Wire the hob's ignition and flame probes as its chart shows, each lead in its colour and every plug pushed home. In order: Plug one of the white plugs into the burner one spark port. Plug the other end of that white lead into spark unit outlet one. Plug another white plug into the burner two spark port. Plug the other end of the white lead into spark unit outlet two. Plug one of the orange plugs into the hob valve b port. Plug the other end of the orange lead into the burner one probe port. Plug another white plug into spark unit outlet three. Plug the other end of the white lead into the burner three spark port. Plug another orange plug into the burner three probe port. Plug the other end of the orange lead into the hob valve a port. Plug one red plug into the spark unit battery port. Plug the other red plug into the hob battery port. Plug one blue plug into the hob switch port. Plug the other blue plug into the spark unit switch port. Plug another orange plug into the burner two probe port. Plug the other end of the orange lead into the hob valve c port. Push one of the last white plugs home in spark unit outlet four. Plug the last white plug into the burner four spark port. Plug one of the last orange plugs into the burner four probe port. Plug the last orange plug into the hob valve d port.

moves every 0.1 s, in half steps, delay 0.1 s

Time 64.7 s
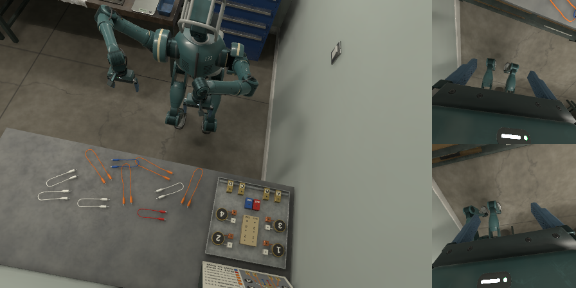C566 R418799445503600504401502511110e393748517 L517783413503600501401503517110e572764445

hold
R500496500 L500496500
R500484500e500484500 L500484500e500484500
R500468500e500466500 L500468500e500466500
R500454500e500456500 L500454500e498456501
R500446500e503454500 L500446500e496452501
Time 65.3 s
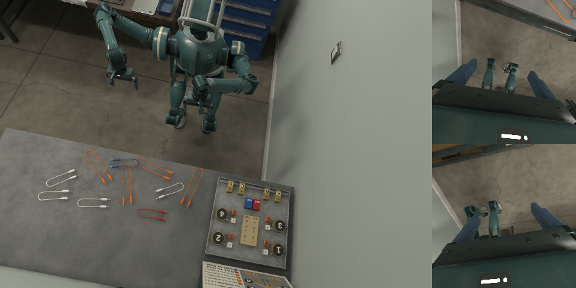C566 R418794445503600504401502511110e393744517 L517778413503600501401503517110e571760445

R500450500e503456500 L500450500e497454503
R500462500e500460500 L500462500e500460500
R500464500e500462500 L500464500e502462499
R500462500e500460500 L500462500e502462499
R500460500e500460500 L500460500e500460500
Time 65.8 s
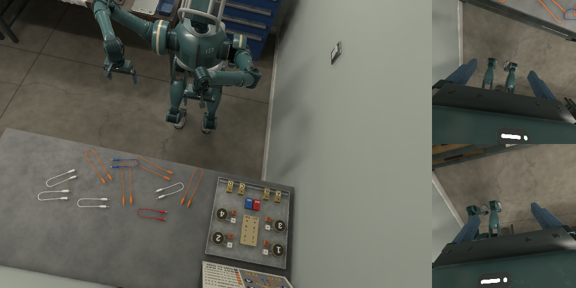C566 R418782445503600504401502511110e393732517 L517765413503600501401503517110e571748445

R500460500e500460500 L500462500e500460500
R500470500e497464500 L500470500e503466497
L500486500
hold
hold
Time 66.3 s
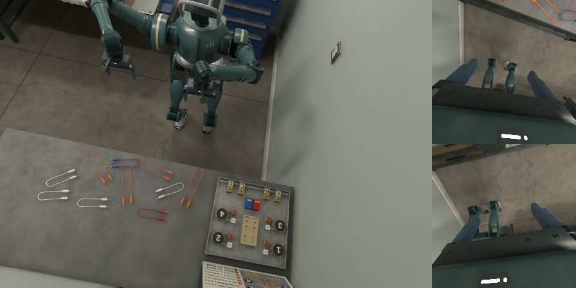C566 R418775445503600504401502511110e393723517 L517758413503600501401503517110e571739445

hold
hold
R500498500
L497500500
L493502501500500503500
L487504503501498507500
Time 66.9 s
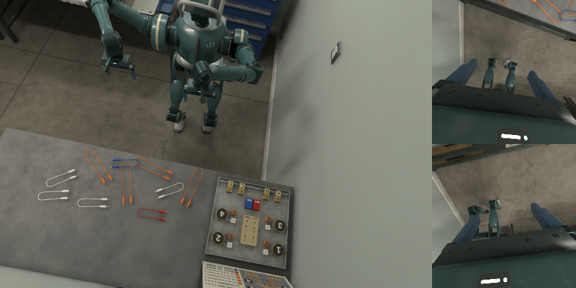C566 R418774445503600504401502511110e393723517 L516758413503600501401503517110e571739445

L480508504503496513500e507502496
L471510504504494517500
L464510507506494519500
L455510512507492523500e505512496
L448508516509490529500
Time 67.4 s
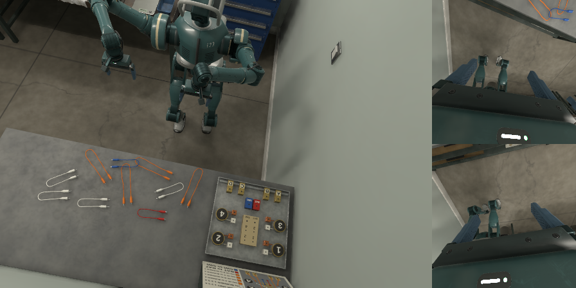C566 R418774445503600504401502511110e393723517 L510761414491599504401490513110e572741444

L443506517515488532500e510516494
L439500521517486535500
L433494526521482537500e512520495
L431488530527480540500
L431478530531478542500e513524494
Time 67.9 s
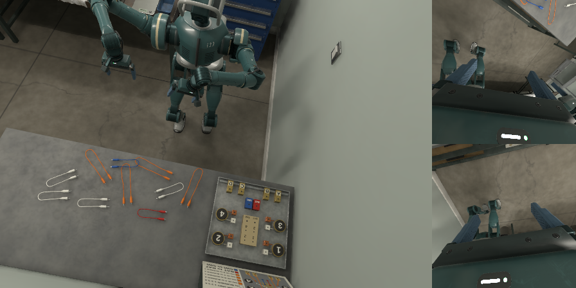C566 R418774445503600504401502511110e392723517 L494763420459590514409460496110e574746442

L432468532539476545500e516524494
L435460532545474546500
L441450530552474545500e516530494
L449440523558474545500
L458432515565472545500e517532496
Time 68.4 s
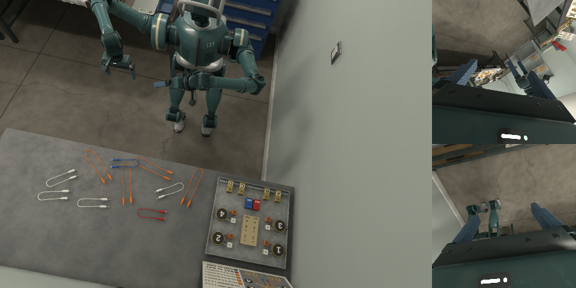C566 R418774445503600504401502511110e392723517 L475755430423557529437436456110e578753440

L467426505572472544500
L479424491576472543500
L493424480582474540500e518534500
L505426466588476541500
L519434452592476540500
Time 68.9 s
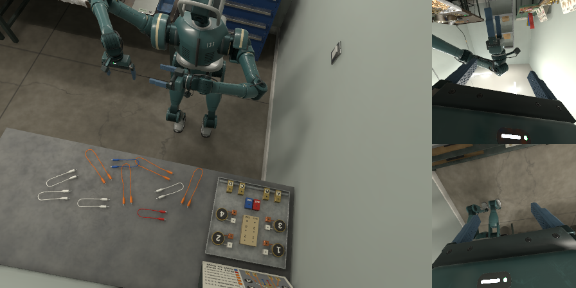C566 R418775445503600504401502511110e393723516 L466735432403500525477469408110e582762440

L533444437598478540500
L548456424599482541500
L559470418602484542500
L572486412606484543500
L580504415603484543500
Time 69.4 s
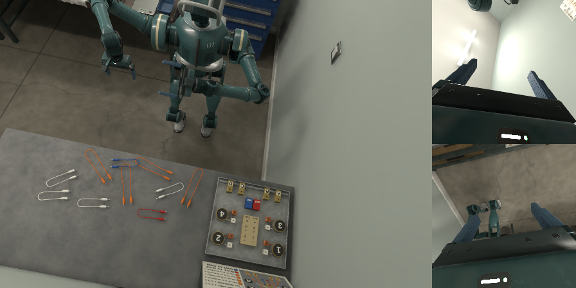C566 R418774445503600504401502511110e393723517 L476718414411458483491553416110e589772441

L586524418603486543500
L588544427602486544500
L588562440597486543500e534528518
L587576451596484541500
L586590465591482538500
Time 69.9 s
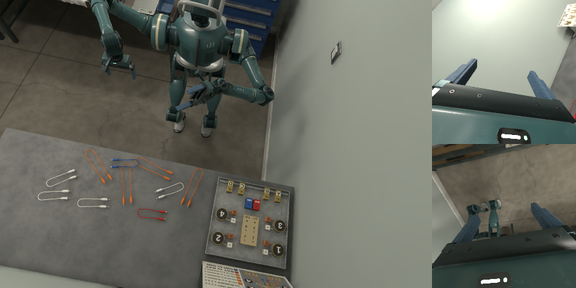C566 R418774445503600504401502511110e393723517 L501726391434469432464593493110e598780445

L582606479588480535500
L581616493587476531500e536518524
L579620509580474526500
L578624520576470521500
L579624530572468517500
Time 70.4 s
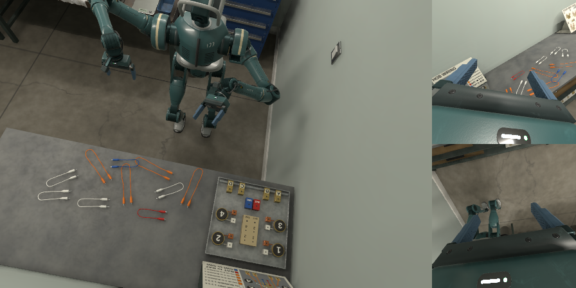C566 R418774445503600504401502511110e393723516 L525756386453518413432556548110e609787452

L578620538567468511500
L577614547562466507500
L574604552555466503500
L570596556551468501500
L563580554544472499500
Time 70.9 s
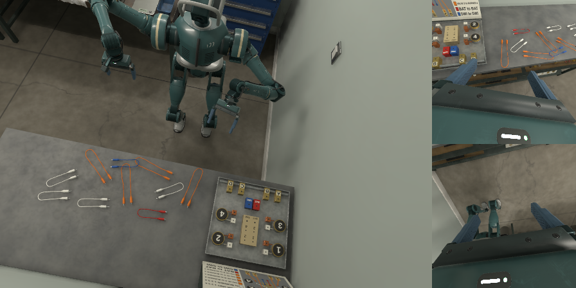C566 R418774445503600504401502511110e393723517 L546789398475565428412516545110e618792461

L554566551537474497500
L548554546532476494500
L540542540525482495500
L529530531517486496500
L518518518513490497500
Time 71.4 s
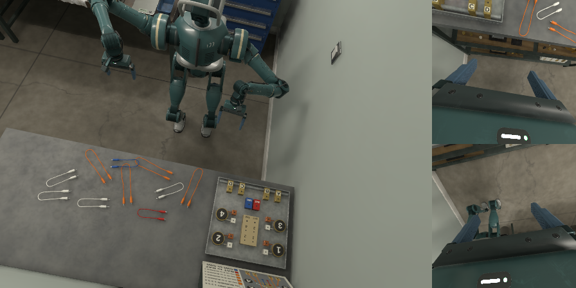C566 R418774445503600504401502511110e393723517 L561806412491586449404506527110e625793468

L511510509
hold
hold
hold
hold
hold
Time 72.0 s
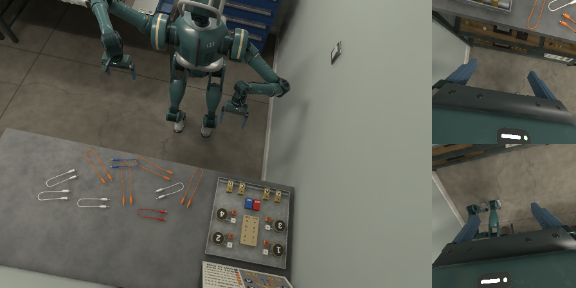C566 R418774445503600504401502511110e393723517 L563809415495589454403506523110e625793469

R499502498497504497500
R499504496495510491500
R499504496491516487500e489510518
R499506493489522481500
R501506489486528475500e482520528
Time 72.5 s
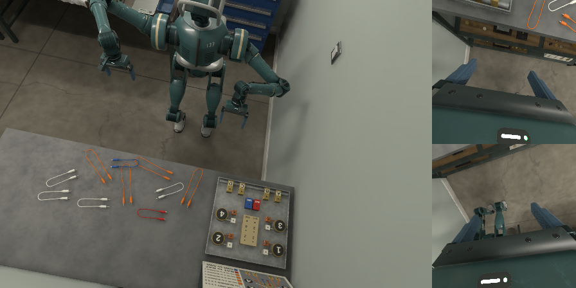C566 R418775444510599498403511520110e391725519 L563809415494589454403506523110e625793469

R503508485484534469500e482524534
R504506480483538462500e478532535
R506502476483542456500e475542535
R508498469483546449500e472550535
R510494465484548442500e473556533
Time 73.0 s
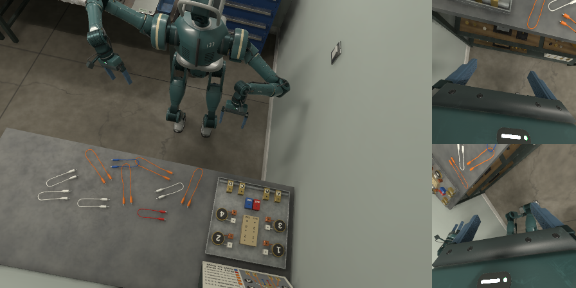C566 R420776438540588474426547547110e385733527 L563809415494589454403506523110e625793469

R513490460487550432500e472564529
R516484457491550426500
R518476453496550419500e476580515
R519470452503546408500
R526462451512540397500
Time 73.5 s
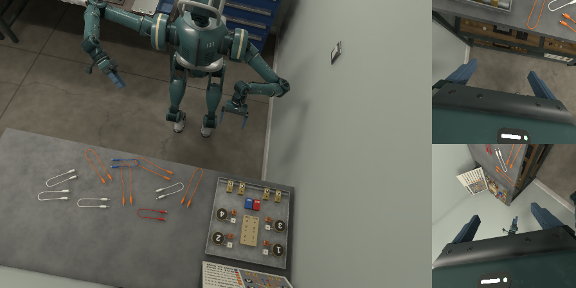C566 R426771425567545441502578562110e378752534 L563809415494589454403506523110e625793469

R535456452523532388500e485590473
R542452453533520382500e490594461 L500500500
R550450454540506378500e499590443
R562452452549494379500e507580425
R579456451556484384500
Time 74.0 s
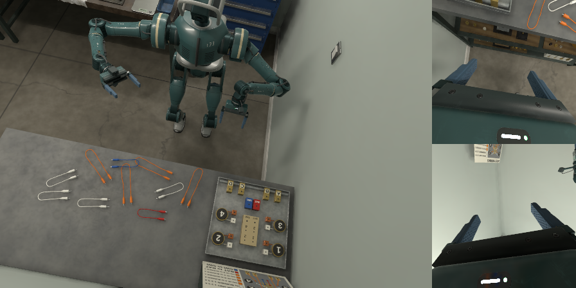C566 R440755413570485430571507570110e375776525 L563809415495589454403506523110e626792470

R592464450561478392500
R601478445558480408500
R600500438546492437500
R594524432535508467500e546518403
R587542436526518493500
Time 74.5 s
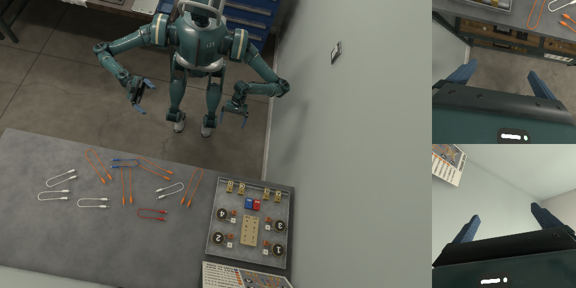C566 R466748397557467425533426558110e383791498 L563808415495589454403506523110e625793469

R583554447522522510500
R584560459518522518500e554506427
R586564471518520527500
R582566482517518533500e556494436
R573566493517518538500
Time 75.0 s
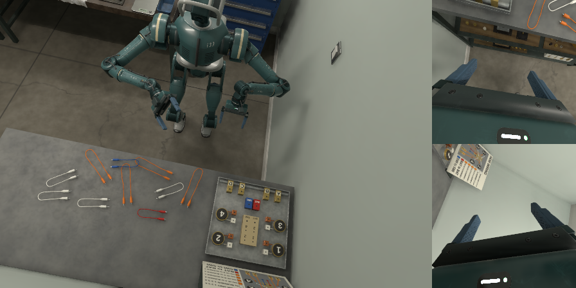C566 R490764385544490411552422535110e397792476 L563809415495589454403506523110e625792469

R565570502514516544500
R552566508509514547500e547486460
R539564514508512549500
R528560518506512550500
R520552517504510547500
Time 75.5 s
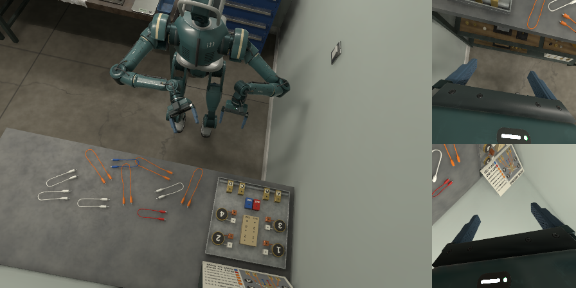C566 R504784386530515406584450519110e411788463 L563809415495589454403506523110e625792469

R514544517504508544500
R507538518503508540500
R503532516502508536500
R500524513500506531500
R499518511501504526500
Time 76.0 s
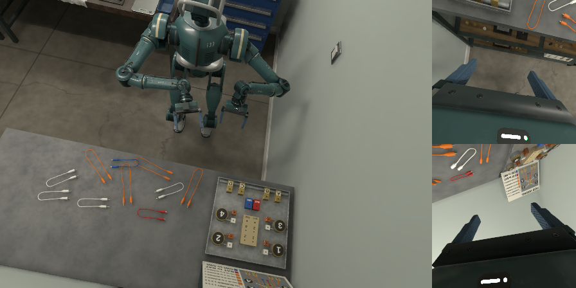C566 R506796390514526404598486511110e420783457 L563809415495589454403506523110e625792469

R498512510500504518500
R498508507500502513500
R500504503501500507500
R500502500500500503500
hold
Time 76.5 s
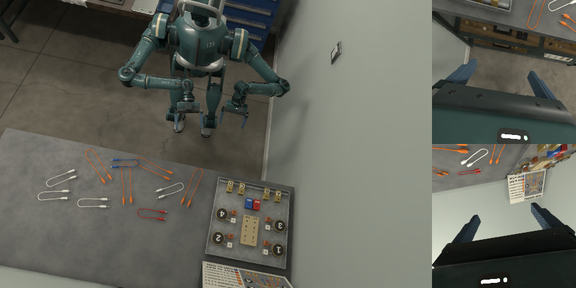C566 R505799392509527404600500509110e423781456 L563809415495589454403506523110e625792469

hold
B501500500
B506501500
R500500500 B515503500
B526505500
B535507500
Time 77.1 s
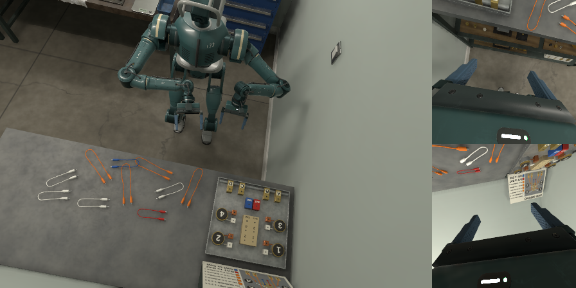C566 R505799390508527404600500509110e423781453 L563808412495589454403506523110e626792467

B543509500
B551510500
B557511500
B561512501
B564512501
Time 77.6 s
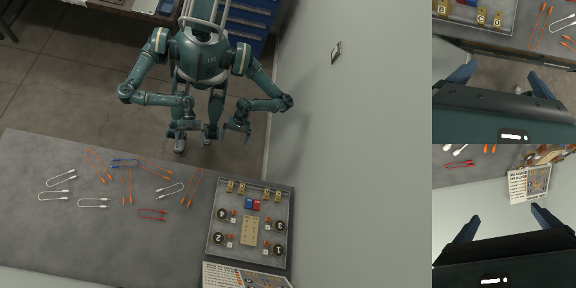C566 R507799364508527404600500509110e425781427 L566809387495589454403506523110e628792441

B565512500
B564513500
B563513500
B558511500
B554510500
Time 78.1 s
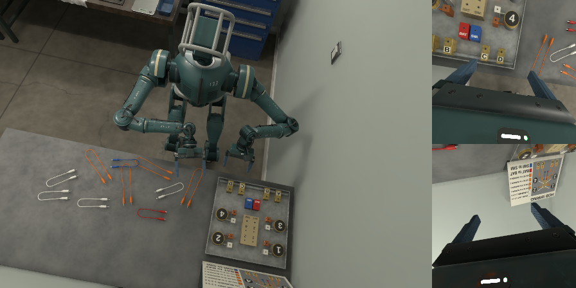C566 R511799328509527404600500509110e429781391 L570809350495589454403506523110e632793405

B547509500
B539508500
B530506500
B521504500
B511502500
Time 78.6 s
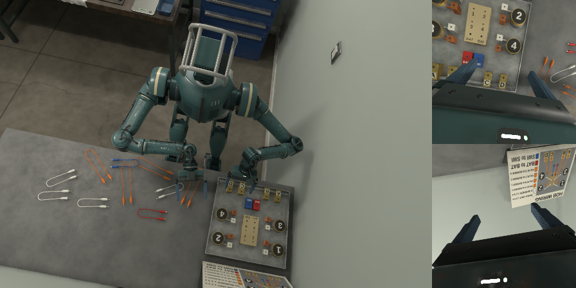C566 R513799302509527404600500509110e431781364 L572809324495589454403506523110e634792378

hold
hold
hold
hold
hold
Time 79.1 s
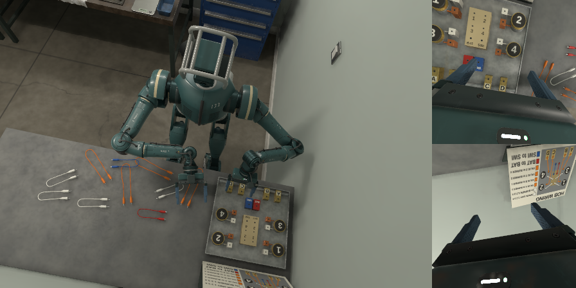C566 R513799301509527404600500509110e431781364 L572808323495589454403506523110e634792378

hold
R490498501503504500500 L496500501502496499500
R479496503506508500496 L490500501503492500496
R467492505511512501500 L482500500506486500500
R457490505514516501496 L476502502507482499496e470496465
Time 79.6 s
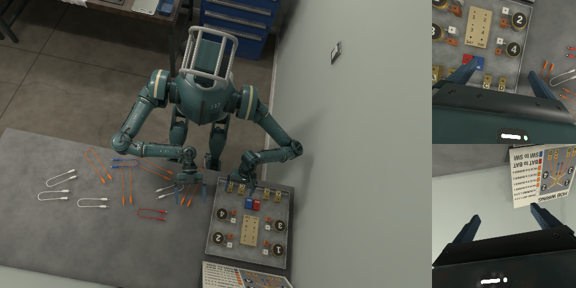C566 R511799301506529404600500506106e431781364 L571809323496589455402506520107e633793376

R446490507517522501500 L470502502509478498500e468486459
R438490508520526499496 L467502502510474499496e462482456
R436490508521526497500 L466502503511472501500e461482457
R436490508521526497496 L466502503511474501497e460480460
R438492511520526496500 L464502504513474502500e462478465
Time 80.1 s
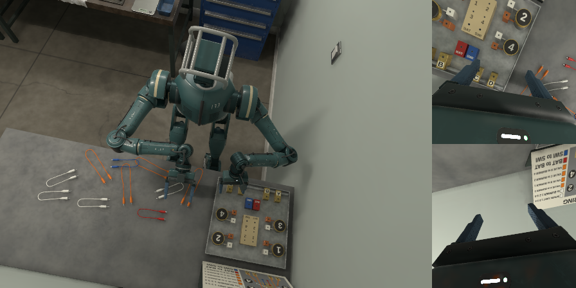C566 R495797303487545412599500485098e427777365 L562809325506593463400505498099e623790365

R438492511520528496496 L463502503513472502496e461476467
R441492511522526495500 L463502503513474502500e462474472
R443494510520526493497e484478509 L464502504514474504496e465476475
R445496510519526491500e482470510 L464502504512474505500e468478478
R448496510519526491496e482466510 L464502504512474505497e469478479
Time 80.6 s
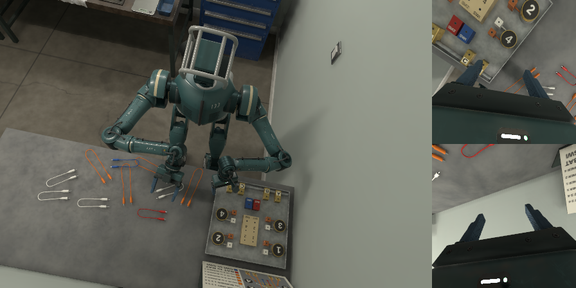C566 R478795307470562428592500461087e422773367 L552809326511597477404505474088e612783356

R448498510519526491500e482466513 L461502504514474507500e469476482
R451500511519526489497e481470514 L461502504512474508496e471476485
R454500511518526487500e481472514 L461504504512474508500e475476487
R454498511518524487496e482474516 L463504503512474508497e475478490
R455498509518524487500e482474516 L463502503511474509500e478480490
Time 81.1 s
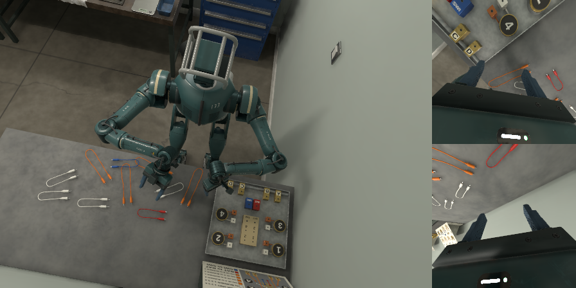C566 R464795310461577449580501440080e417764371 L541810328509599492413504451081e604777351

R459500511517526486497e485474516 L460504503512474511496e479482491
R462500511514526485500e485478516 L460504503512474511500
R464500510515526484497e485480516 L460504503510474512496
R467502507515524484500e487480516 L459504504510474512500
R470502508513524484497e487480516 L460506503510474512497
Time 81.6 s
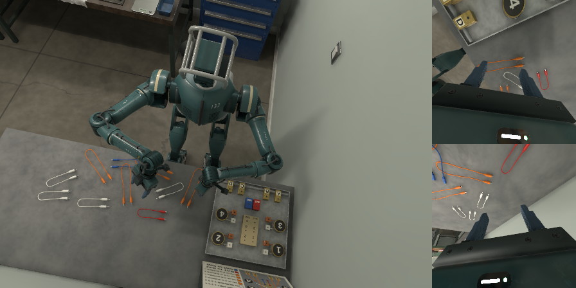C566 R453795314463589472563501422070e412758375 L530811329500600504428503430070e597774349

R469502510511526482500e486484517 L460504503510474515500
R471504509513524481497e484486519 L460504503509476516496
R471506509511524480500 L459510501507474515500
R474504509509524479497 L457512500507474515496
R474508509509526479500 L459514501507474518500
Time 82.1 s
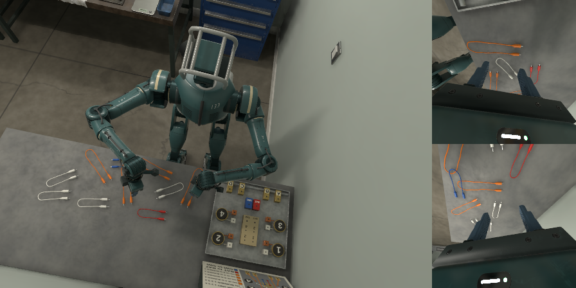C566 R445796317475596490544502410064e409754380 L518813331485598512447502415063e592778348

R475510508509526479497 L459516501506476519497
R478512508507524481500 L459520498506476519500
R478512508506524479497 L459522498506474519496
R478512508505524478500 L459524498503474519500
R478514508503524479497 L459524498503476519497
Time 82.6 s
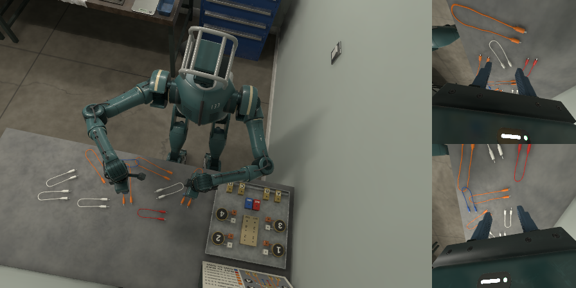C566 R439799320494600501521502402055e403759384 L506818331466593512470501405052e591786349

R480516507503524479500 L459526498503476521500e501528507
R481516506502524477500 L458528497503474521496
R481518506500524476500 L459530496500474521500
R481520506499524477495 L461530497499474520496
R484518506499524480500 L462530499499476520500
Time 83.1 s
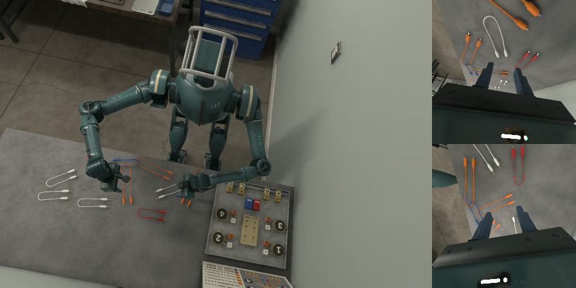C566 R435803321516599502498502400052e397764391 L493826330446584503494499400045e591794351

R488516505499522480500 L460528500497480521497e482588534
R487518503497522479500 L462530499495478522500e460632561
R487520503495522478495 L465534496495476522496e452632579
R488522505495524478500 L465534493494474521500e448610584
R490522503495524478500 L465534493493474519500e450588580
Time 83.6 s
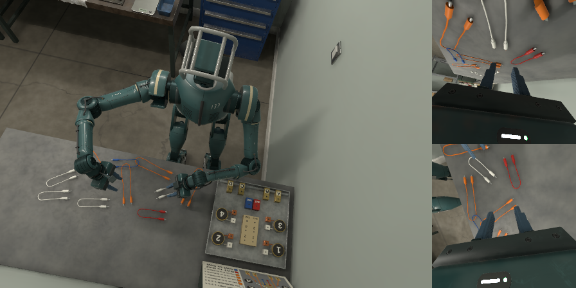C566 R431808322535593494477502403042e391769400 L482834330432572488516498401034e584820363

R489522502493522480500 L466534495493476519500e456570575
R491518502494518484500 L472528495493480517496e464552565
R494514502495514488500 L479520497493484514500
R496512501495510491503 L485516497495490510500e482522537
R497506500 L493510498497494505500
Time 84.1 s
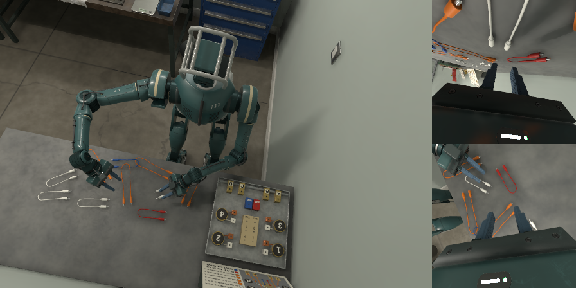C566 R429812322548586481459503409042e387773410 L473842329425559469536497407030e573836381

R500502500499502498495 L497502500
hold
hold
hold
hold
L500504500e494504505
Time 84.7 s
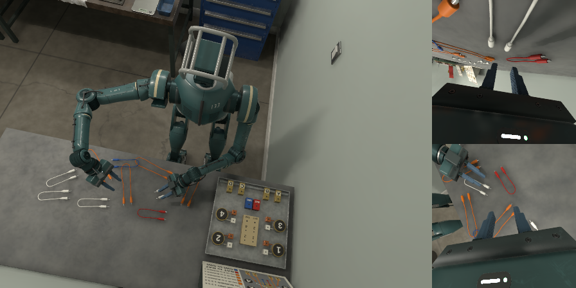C566 R429813321549584478457502410040e387773412 L472844328425556466538496408030e571838384

L497510500
L497516500500502500500e489506515
L499520498500504500503e487508519
L499526498e486510520
L497530500500504500495e483510523
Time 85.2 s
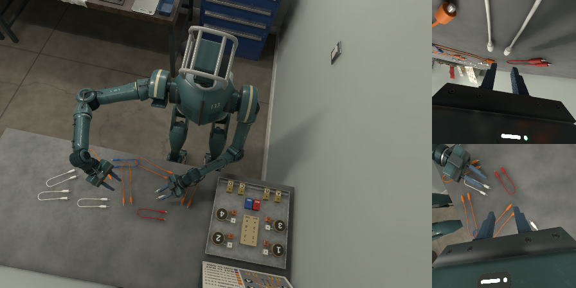C566 R429813321549584478457502410040e387773412 L472847328424556467537496407033e569840387

L497526500
L498522501500502500500e487506516
L499518498
L499512498e489504512
L500506500499502498500
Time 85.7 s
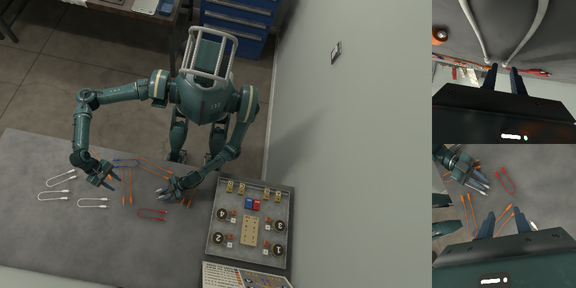C566 R429813321549584478457502410040e387773412 L471853328423556469535496406028e566842392

hold
L500500500500500500500
hold
hold
L502498499e492502507
hold
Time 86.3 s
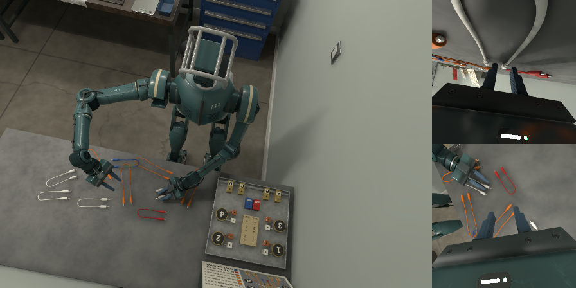C566 R429813321549584478457502410040e387773412 L471854328423556470534496406028e565842393

L500502500e486504515
hold
hold
L500502500500498500500
hold
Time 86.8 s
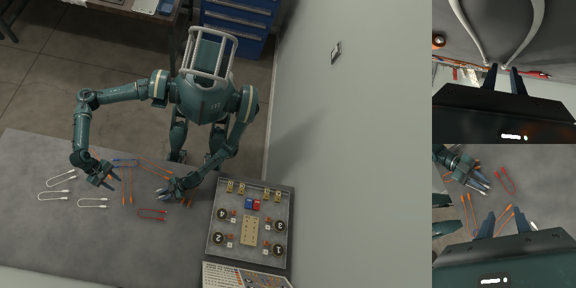C566 R429813321549584478457502410040e387773412 L472854328423556470534496406028e562842395

L500502500
L500502500
hold
L500502500
L500504500
